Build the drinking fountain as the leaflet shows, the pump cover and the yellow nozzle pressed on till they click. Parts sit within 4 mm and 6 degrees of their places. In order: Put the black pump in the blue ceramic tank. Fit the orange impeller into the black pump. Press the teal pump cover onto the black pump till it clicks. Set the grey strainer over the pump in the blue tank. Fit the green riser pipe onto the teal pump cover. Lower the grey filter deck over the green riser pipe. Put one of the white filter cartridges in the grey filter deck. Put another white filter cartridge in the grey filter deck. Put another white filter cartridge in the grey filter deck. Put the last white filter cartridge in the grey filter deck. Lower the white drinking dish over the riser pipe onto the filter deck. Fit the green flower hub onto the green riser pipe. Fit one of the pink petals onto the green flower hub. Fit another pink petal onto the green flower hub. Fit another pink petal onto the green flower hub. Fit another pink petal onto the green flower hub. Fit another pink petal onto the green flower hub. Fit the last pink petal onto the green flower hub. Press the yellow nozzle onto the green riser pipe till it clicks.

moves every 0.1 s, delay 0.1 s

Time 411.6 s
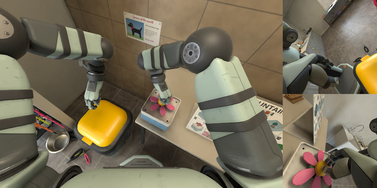C558 R530632326500600500549500413010t513529603i520553605m505552604r491534555e534540299 L452618315500600500529500596034t512484605i520437605m506437605r491466555e441528296 E500557

R501510499m500504502
R501511499t499495501
R501513499m500507504
R501512500t500499501m500505503
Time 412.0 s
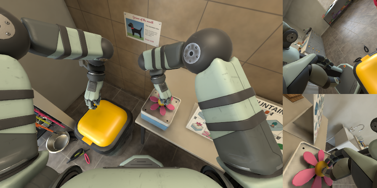C558 R530633326500600500549500413015t512525604i520553605m505551603r492534555e534541300 L452618315500600500529500596034t512484605i520437605m506437605r491466555e441528296 E500557

Rt501507499i500497499m500501502r500500499
Rr500500498
hold
Rr500500498
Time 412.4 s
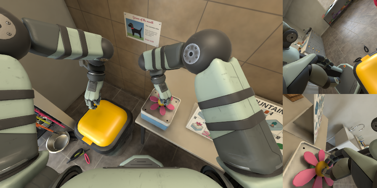C558 R530634327500600501548501412014t512524604i520552605m505551602r492534554e535542301 L452618316500600500529500596034t512484605i520437605m506437605r491466555e441528297 E500557

hold
R500507499
R500504499r500501499
R500500499
R500497499
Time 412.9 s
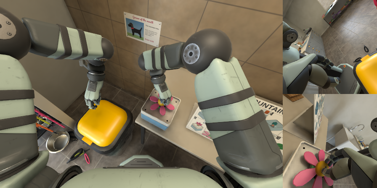C558 R530633326499600500549500413013t512526604i520551604m505552603r492534553e534541300 L452618316500600500529500596034t512484605i520437605m506437605r491466555e441528296 E500557

R500497498r500500499
Rt500503499i500499500m500498500
R501499498t499495501i500503501m500502501r500499504
Rr500499504
